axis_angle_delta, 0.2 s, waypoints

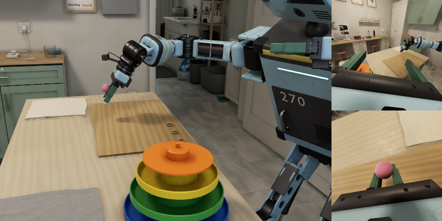R 547 -571 102, 49 -22 -84, -41 -91 0, 25. L 413 74 369, 53 -85 -7, -84 -51 -19, 110. Base. Camera 1109 558 493, -57 -75 -33, -80 60 2

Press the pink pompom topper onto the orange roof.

right position: 1.2 5.3 1.0; rotation: 0.07 0.04 1.00 6.0; gripper: 1.2
left position: 0.0 0.0 0.0
